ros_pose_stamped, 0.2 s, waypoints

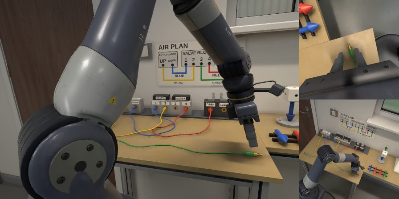R 419 -308 55, 1 -26 -97, -100 -1 0, 33. Camera -122 -190 318, 91 31 -25, 31 -95 -6
pose: {position: {x: 0.4191, y: -0.3085, z: 0.0547}, orientation: {x: 0.703, y: -0.699, z: 0.095, w: 0.091}}
gripper: {position: 0.0332}

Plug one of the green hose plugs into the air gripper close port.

pose: {position: {x: 0.4187, y: -0.3076, z: 0.0540}, orientation: {x: 0.703, y: -0.699, z: 0.095, w: 0.090}}
